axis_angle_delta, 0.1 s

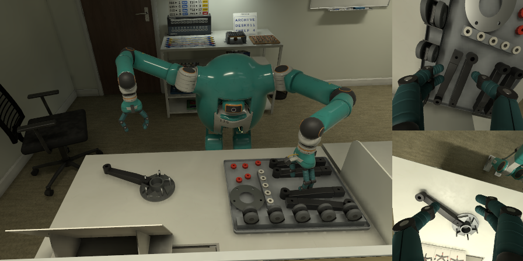R 284 -472 193, 0 0 -100, -35 94 0, 67, tips 0 -43 145, 12 41 147, -12 42 147. L 592 198 146, 0 0 -100, -95 -30 0, 51, tips 0 35 146, 12 -34 147, -12 -33 146. Base. Camera 1313 -149 872, -82 -3 -56, -2 100 -3

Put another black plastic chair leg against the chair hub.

right position: 0.0 0.0 0.0; rotation: 0.46 -0.89 0.03 0.1; gripper: 6.7; thumb: 0.0 0.0 0.0; index: 0.0 0.0 0.0; middle: 0.0 0.0 0.0
left position: 0.0 0.0 0.0; rotation: 0.94 0.35 0.01 0.1; gripper: 5.2; thumb: 0.0 0.0 0.0; index: 0.0 0.0 0.0; middle: 0.0 0.0 0.0
base: -0.1 0.0 0.8
